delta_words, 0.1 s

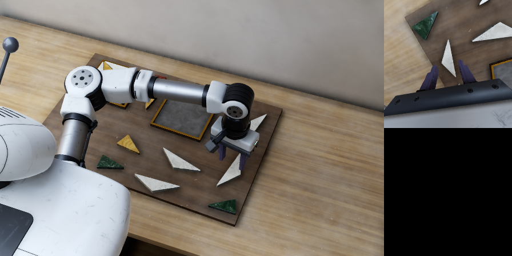R 110 1199 884, 0 100 -1, -86 1 52, 48. Base. Camera 1279, 0 77 64, 100 -1 0

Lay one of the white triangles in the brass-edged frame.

R right 8 down 22 away 6 cw 1
